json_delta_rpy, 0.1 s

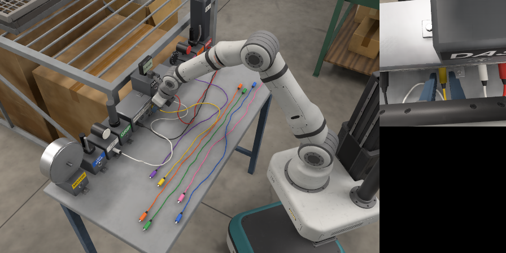R 513 -468 887, 28 -32 -90, -74 -67 0, 22. Base. Camera 711 588 1956, -21 -63 -75, -95 31 0

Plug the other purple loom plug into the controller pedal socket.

{"arm": {"position": {"x": -2.9, "y": 5.3, "z": 8.6}, "rotation": {"roll": 0.0, "pitch": 0.0, "yaw": 1.5}}}
